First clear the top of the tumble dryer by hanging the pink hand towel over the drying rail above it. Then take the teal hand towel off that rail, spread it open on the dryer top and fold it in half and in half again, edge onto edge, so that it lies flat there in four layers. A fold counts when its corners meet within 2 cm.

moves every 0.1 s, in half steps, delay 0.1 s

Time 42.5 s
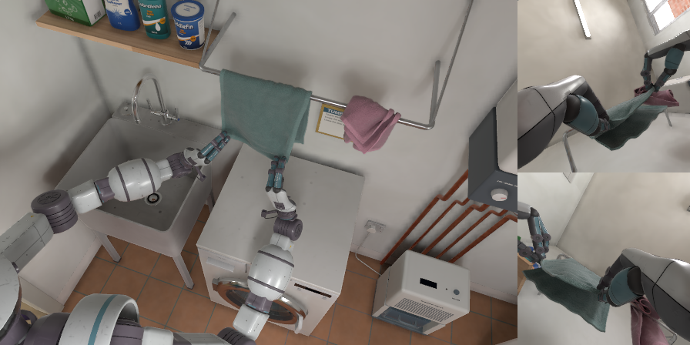C556 R525753432510448585460419456000t521549654i531567656m505566655e489830299 L478752454576452544497565576000t519454654i526438654m506439655e340778396

L482496471e466504504
L489500480e477506501
L496500491e490504501
Le499498502
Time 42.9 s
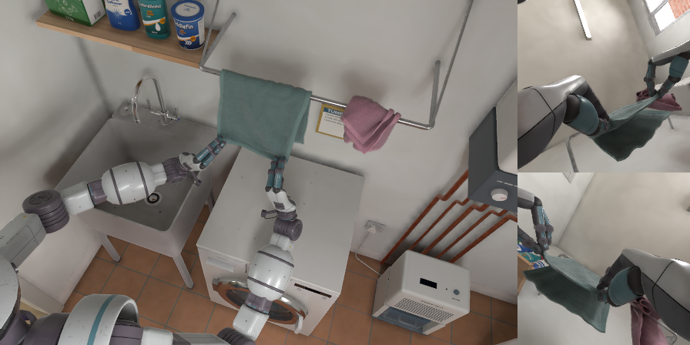C556 R525753431510448585460419456000t521549654i531567656m505566655e489830299 L475752449576452544497565576000t519454654i526438654m506439655e332779397

hold
hold
hold
hold
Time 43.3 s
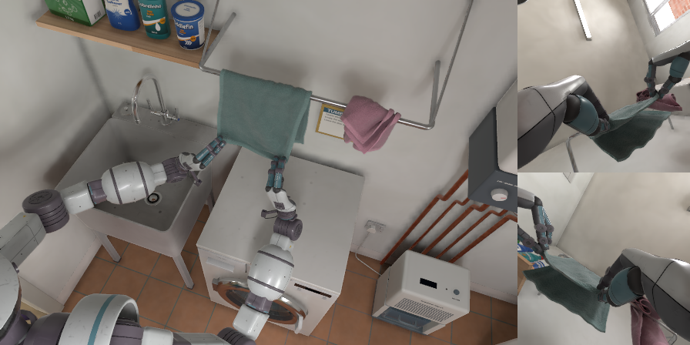C556 R525753432510448585460419456000t521549654i531567656m505566655e489830299 L475752449576452544497565576000t519454654i526438654m506439655e332779397

hold
hold
hold
hold
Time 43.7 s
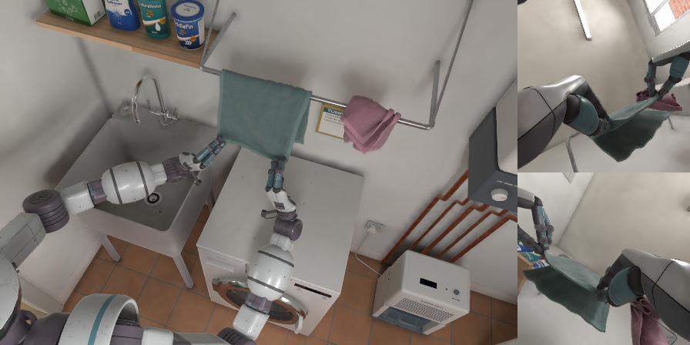C556 R525753432510448585460419456000t521549654i531567656m505566655e489830299 L475752449576452544498565576000t519454654i526438654m506439655e332779397

hold
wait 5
R498514492497500501500 L498516492496500500500
R494532483493500501500 L494534483490500501500
R493550473489502503500 L490550473486500504500
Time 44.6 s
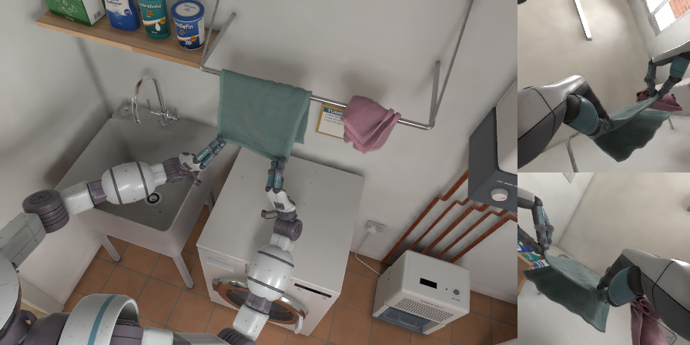C556 R525754431510449585460419456000t521549654i531567656m505566655e489830298 L475752448576452544498566575000t519454654i526438654m506439655e332780397

R488554468489502503500 L488554468484500504500e466538483
R487560467487502502500 L488562465483502506500
R488562468486502504500 L488568465483502506500
R489564466486502504500 L488568468483500506500
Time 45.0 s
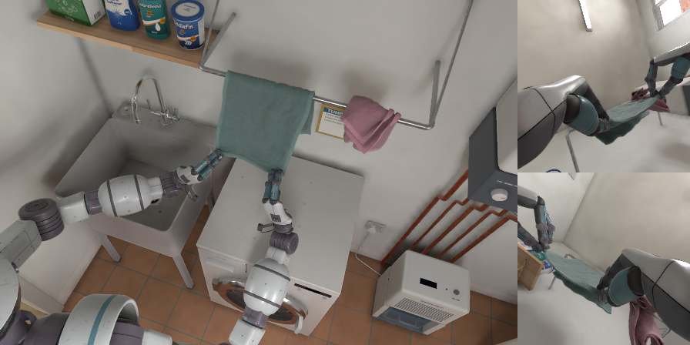C556 R522766425512457589461415464000t521549654i531567656m505566655e486833286 L473764442578460549495574567000t519454654i526438654m506439655e325788393

R488564465486502504500 L489566466481500505500
R489562466487502502500 L488564465481502505500e471538474
R488564468487502502500 L488566465481502505500e473536475
R488562468486502504500 L488564468481502505500e474536474
